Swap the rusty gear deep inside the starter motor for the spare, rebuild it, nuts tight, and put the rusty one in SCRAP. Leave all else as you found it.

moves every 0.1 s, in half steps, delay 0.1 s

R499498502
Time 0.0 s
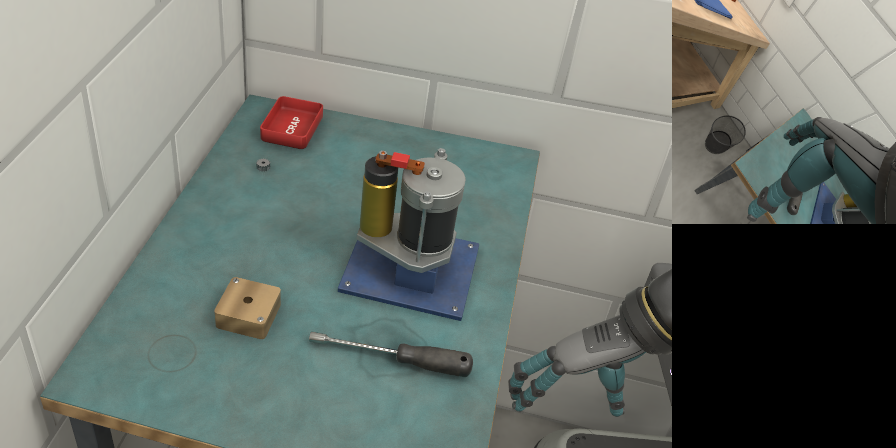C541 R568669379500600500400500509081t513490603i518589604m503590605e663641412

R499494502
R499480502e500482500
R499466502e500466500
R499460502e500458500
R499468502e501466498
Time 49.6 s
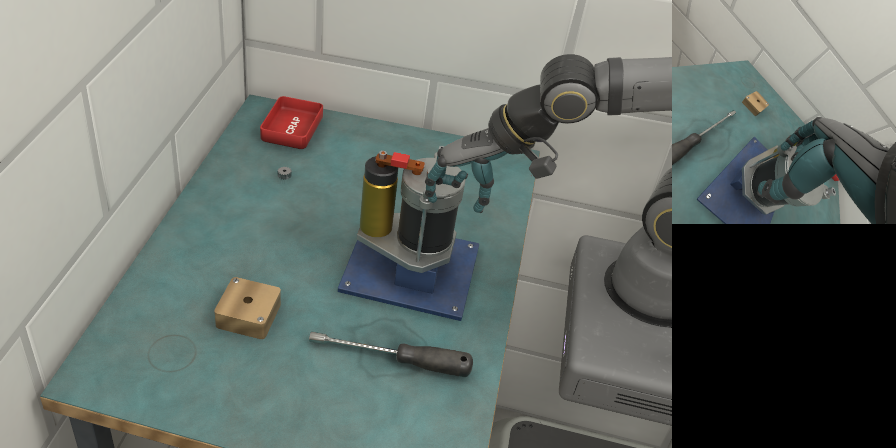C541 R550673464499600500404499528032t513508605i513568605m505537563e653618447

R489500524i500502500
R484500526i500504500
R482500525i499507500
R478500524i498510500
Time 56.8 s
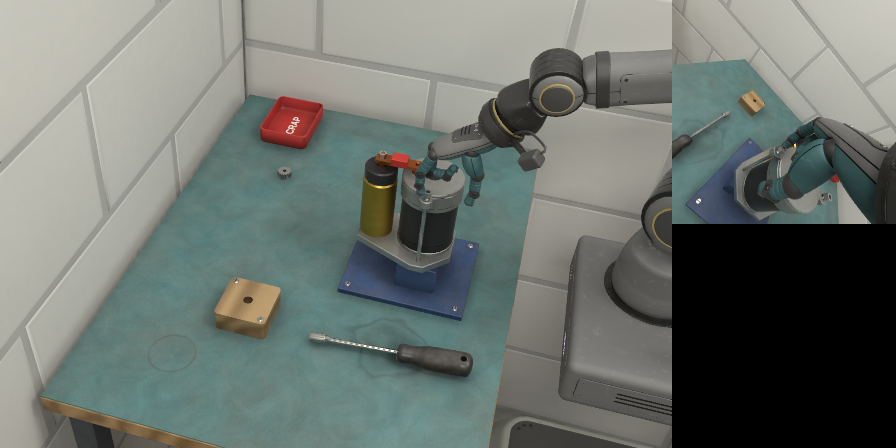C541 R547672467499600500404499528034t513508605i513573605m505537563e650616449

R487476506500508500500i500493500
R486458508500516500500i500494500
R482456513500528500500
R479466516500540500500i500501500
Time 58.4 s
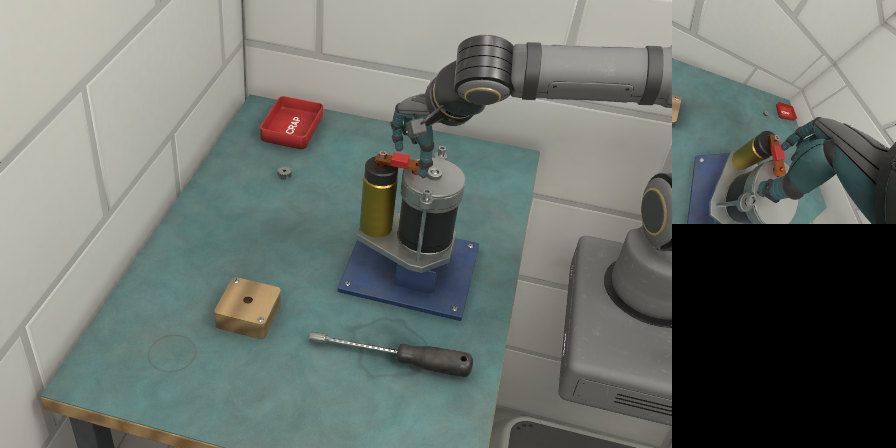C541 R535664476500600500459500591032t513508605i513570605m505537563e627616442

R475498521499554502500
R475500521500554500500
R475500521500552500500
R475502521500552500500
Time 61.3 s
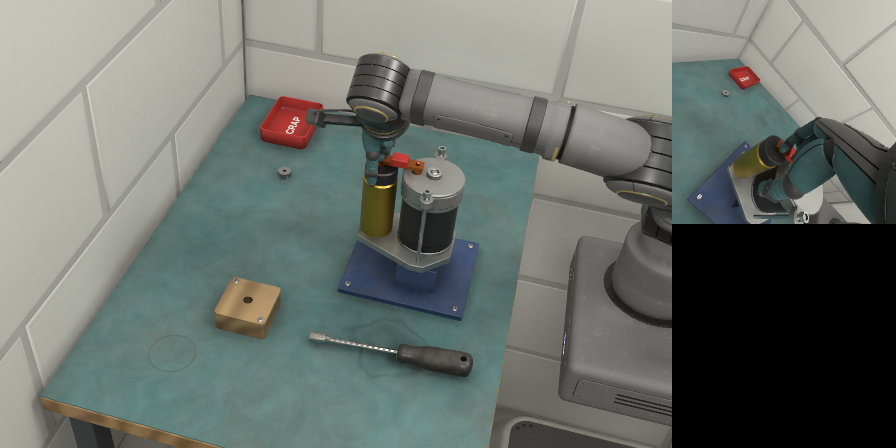C541 R525670478500600500528500596029t513508605i514563606m505537563e596632434

R513498522i498512500
R506498517500502500500i498516500
R495498513i497520499
R486498508i498523499
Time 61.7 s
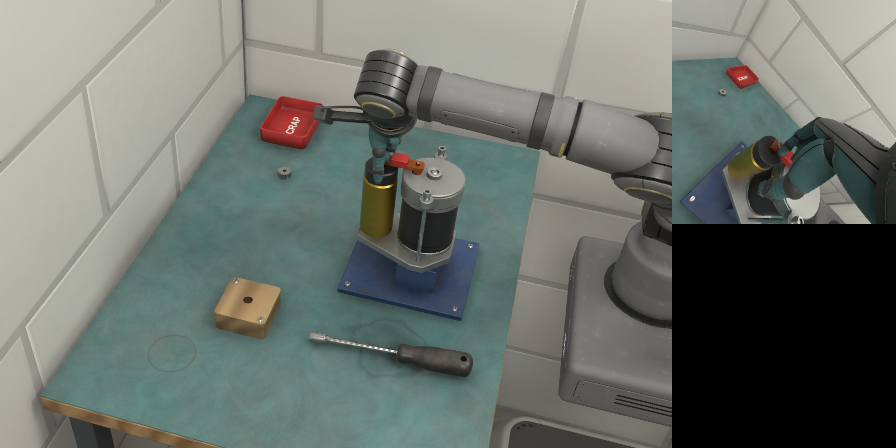C541 R527670480500600500528500596027t513508605i513559605m505537563e598631434

R475502497i499519498
R475504488i501503500
R478502483i501493501
R483500487i502491502
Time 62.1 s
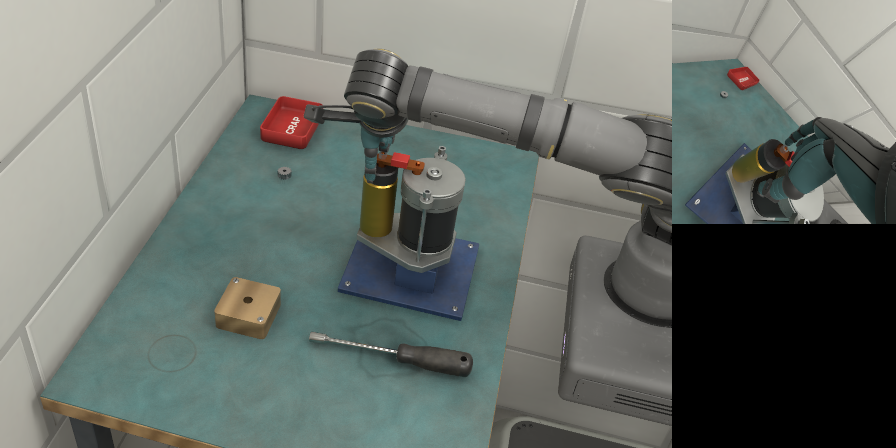C541 R524670480500600500528500596037t513508605i512580604m505537563e595633435

R490500488i501489501
R498500489i501488501
R508500497i500490500
R517498506i500498500e517486500
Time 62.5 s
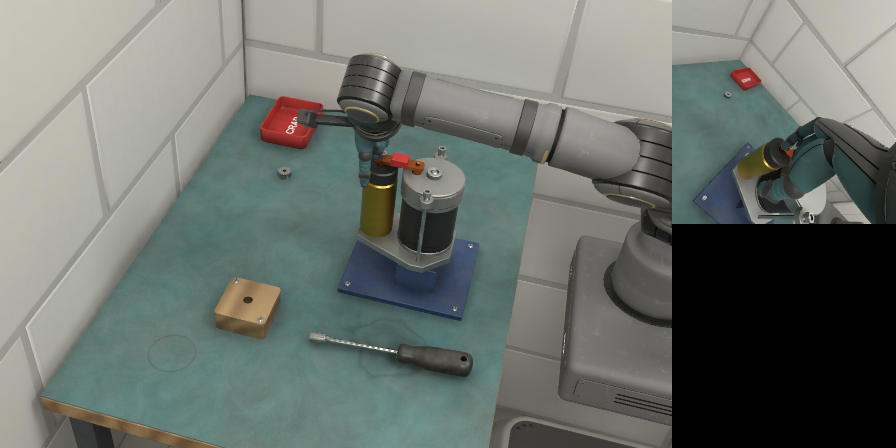C541 R522670478500600500528500596032t513508605i513569605m505537563e593634435

R521498512i500502500e521482501
R524498515
R523498519i499505500
R519498522i499508500
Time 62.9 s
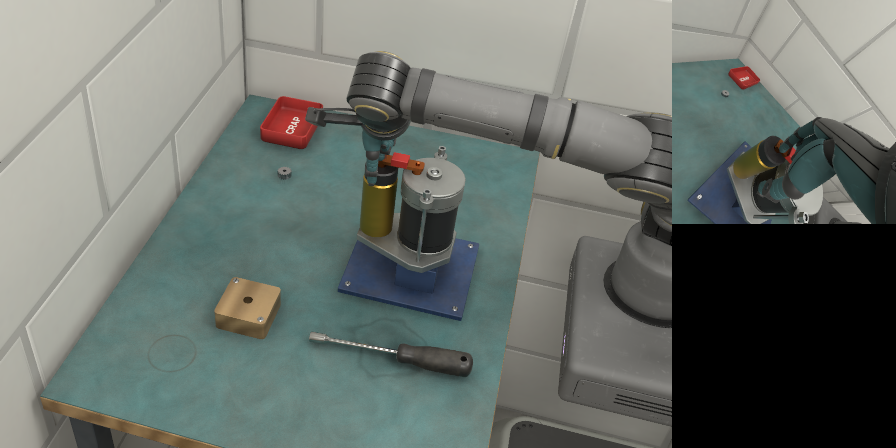C541 R525670478500600500528500596029t513508605i514563605m505537563e596632435

R513498522i498511500
R506498519i498515501
R497498514i497520501
R486500508i497523500
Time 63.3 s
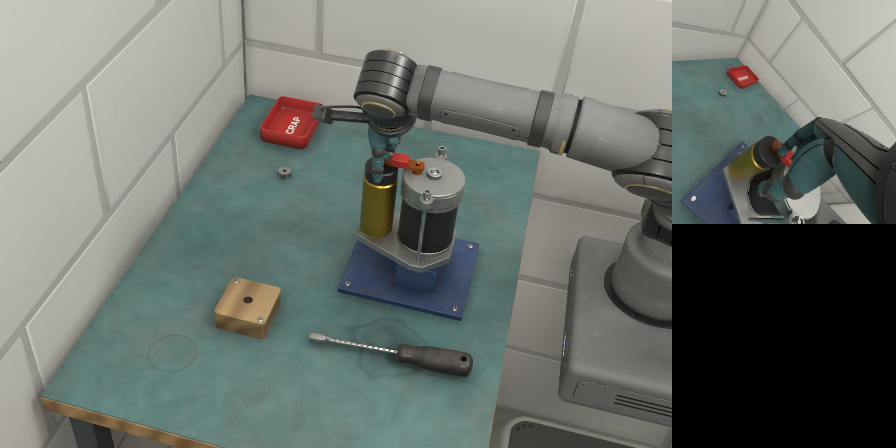C541 R527670480500600499528501596026t513508605i513558604m505537563e598631435

R478500502i498524499
R472502496i500521498
R473504486i502505499
R483500483i502492501
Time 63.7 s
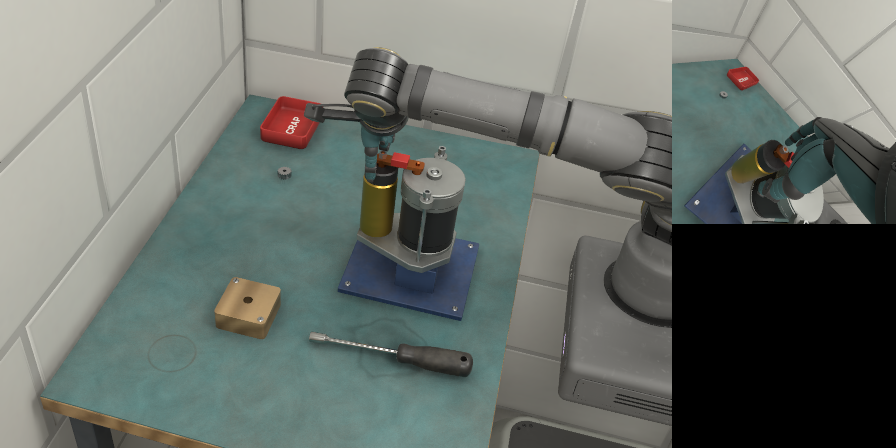C541 R524670480500600500528500596038t513508605i511582604m505537563e595632436

R492500488i502489502
R498498493i501487502
R509500499i500489501
R517498506
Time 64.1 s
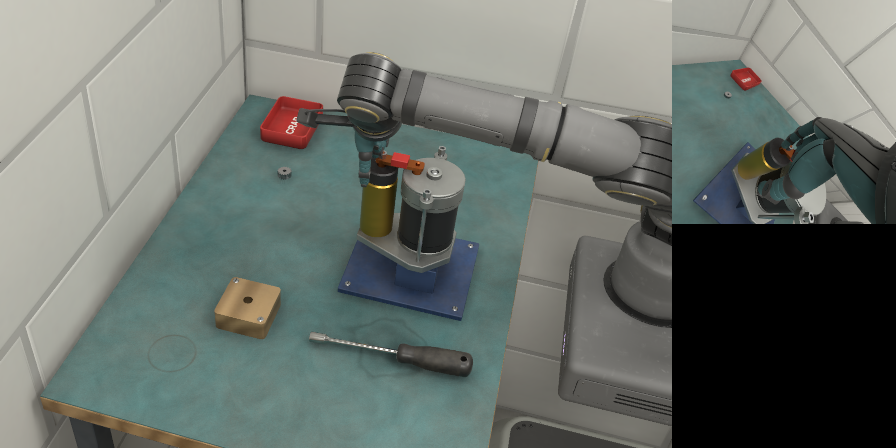C541 R522670478500600500528500596033t513508605i513572606m505537563e593634436

R523498513i500499500
R524498515i500502500
R525500520i499505500
R519500522i498508499
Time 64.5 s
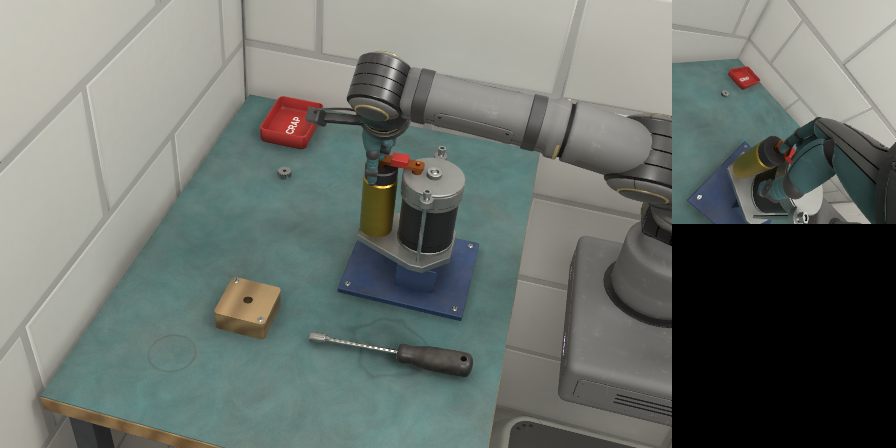C541 R525670478500600500528500596029t513508605i514563606m505537563e596632435

R511500521i498512499
R504498518i497516500
R495498513i498520500
R485498507i499521500
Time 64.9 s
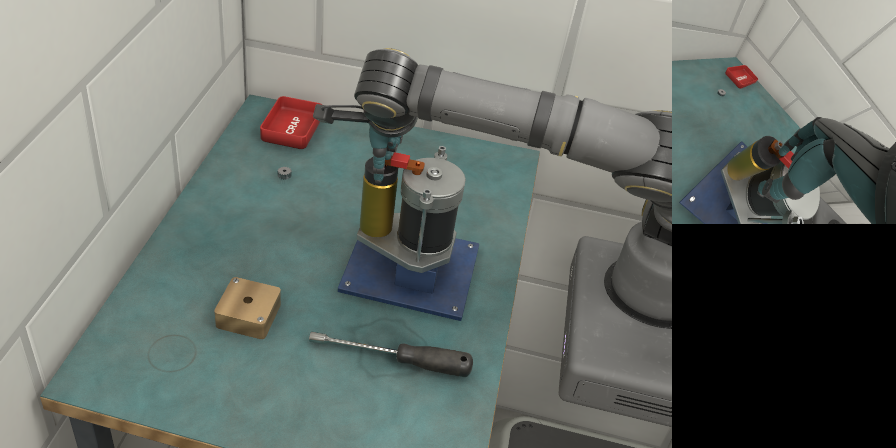C541 R527669480500600500528500596029t513508605i512563605m505537563e598631435

R476502495i501514499
R475500486i501498501
R478500483i501492501
R482500485
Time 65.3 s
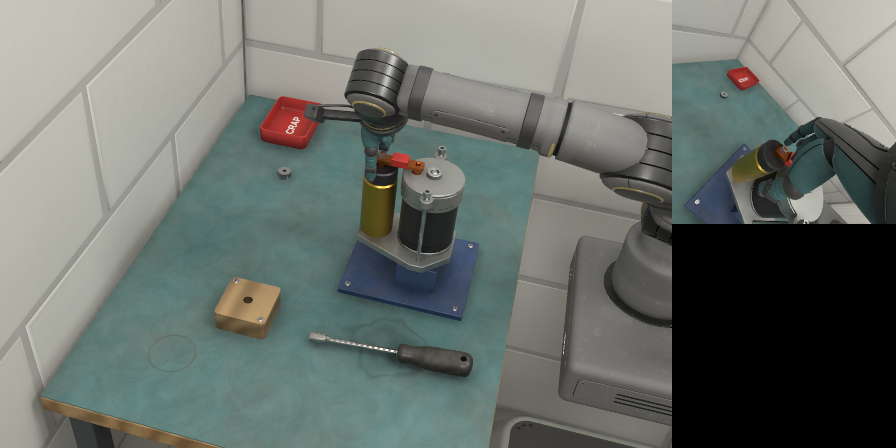C541 R524670480500600500528500596037t513508605i512579605m505537563e595632435

R490500486i501491501
R498500489i500490501
R509500499i500493500
R517500506i500499500
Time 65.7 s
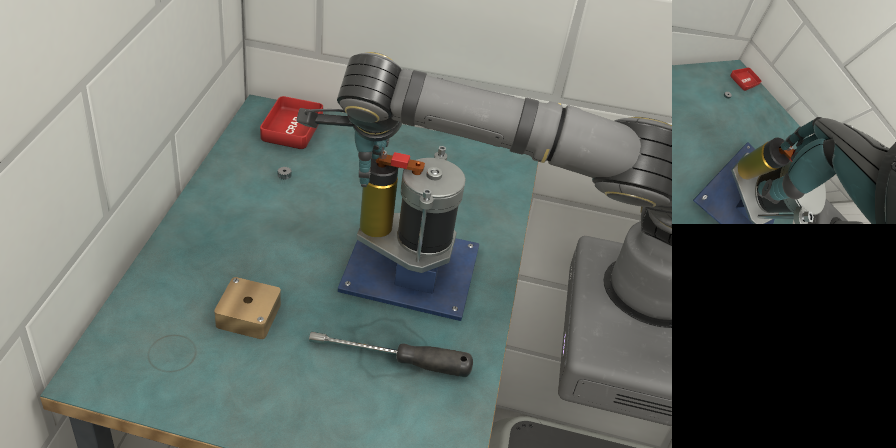C541 R522670477500600500528500596032t513508605i513570606m505537563e593634435

R523500513
R524500515i500503500
R525498520i499505500
R519498522i498508500
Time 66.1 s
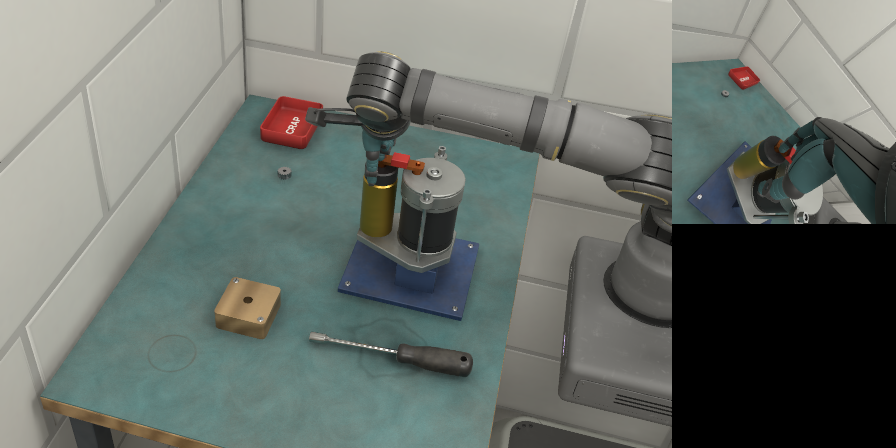C541 R525670478500600500528500596029t513508605i514563605m505537563e596632434

R513500522i498512500
R506500519i498516500
R495498513i498520500
R486498508i498521499
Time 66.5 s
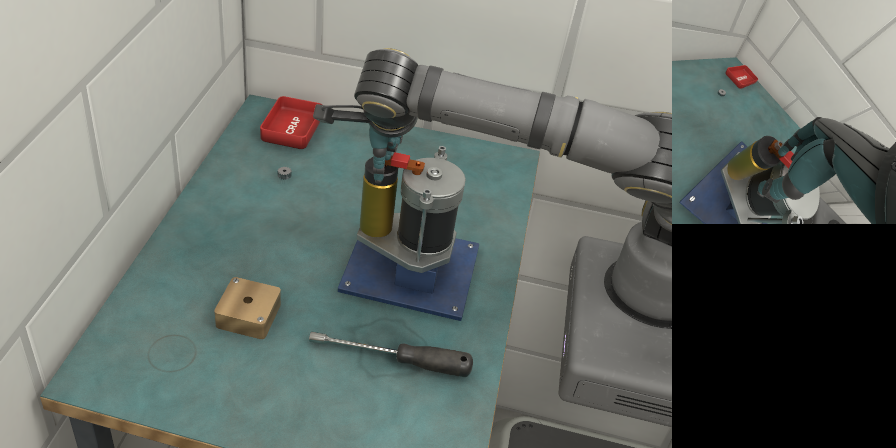C541 R527669480500600500528500596028t513508605i512562605m505537563e598631434

R482502502i500515499
Ri501499500
Ri501493501
Ri501491501
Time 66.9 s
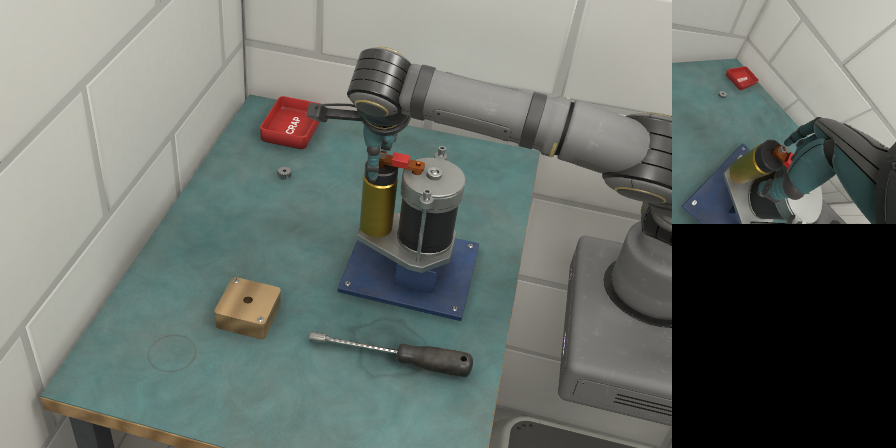C541 R525670481500600500528500596036t513508605i512578605m505537563e596632435

hold
Ri501494500
Ri501493500
Ri501492500
R497500497
R490500492i500492500
R484500485i500491500
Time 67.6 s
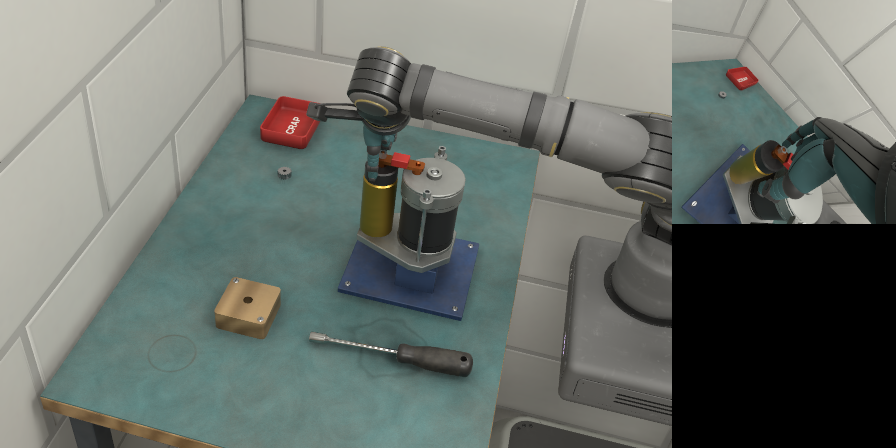C541 R525670481500600500528500596034t513508605i513574605m505537563e596632435

R481500482i500490500
R486500482i500488500
R493500485
R503500493i499496500e504494501
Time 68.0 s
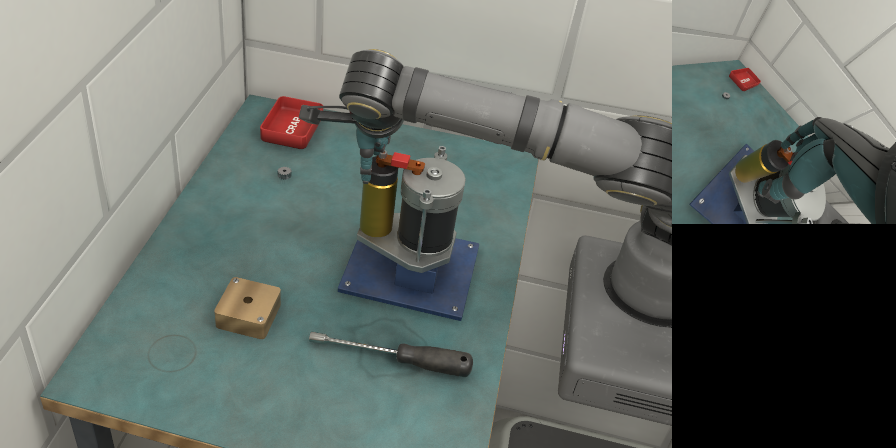C541 R522670479500600500528500596032t513508605i513569605m505537563e594634435

R510500502i500504500
R518500509i500506500
R522498515
R523498517i500503500
